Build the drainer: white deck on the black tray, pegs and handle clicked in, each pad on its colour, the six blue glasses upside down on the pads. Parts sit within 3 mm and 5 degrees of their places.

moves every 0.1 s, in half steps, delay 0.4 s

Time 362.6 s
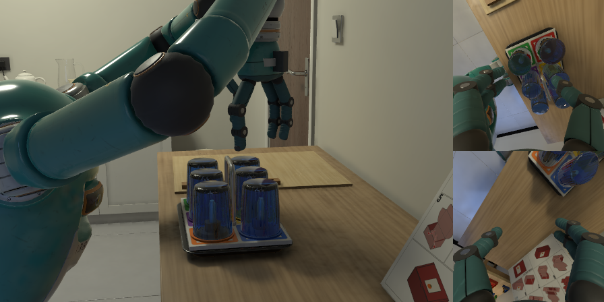C513 R518541464500600500561500579087t500447646i512551647m488551646e490518404 L497549556500600499595500469076t500547645i512454647m488454647e464512621

hold
hold
hold
hold
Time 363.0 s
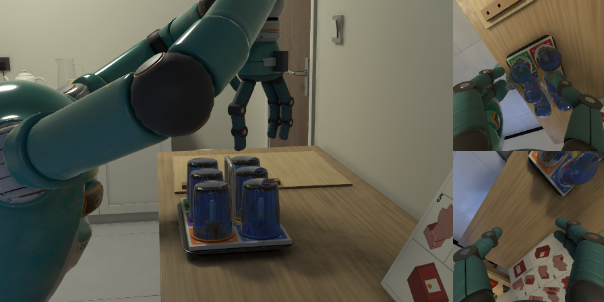C513 R518541464500600500561500579087t500447646i512551647m488551646e490518404 L499549562500600499593500463076t500547645i512454647m488454647e462513623

hold
hold
hold
hold
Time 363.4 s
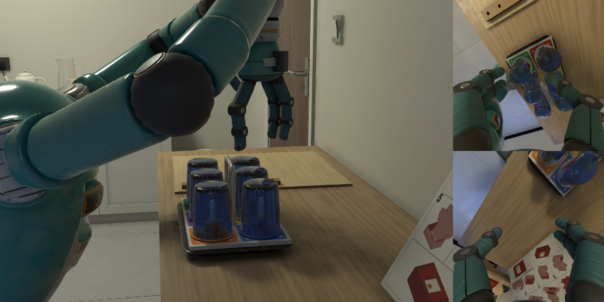C513 R518541464500600500561500579087t500447646i512551647m488551646e490518404 L499549562500600500593500463076t500547645i512454647m488454647e462513623

hold
hold
hold
hold
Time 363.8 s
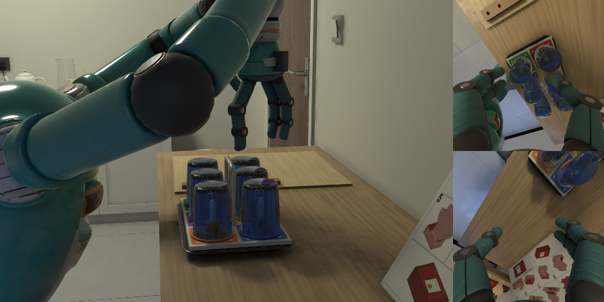C513 R518541464500600500561500579087t500447646i512551647m488551646e490518404 L499549562500600500593500463076t500547645i512454647m488454647e462513623

done
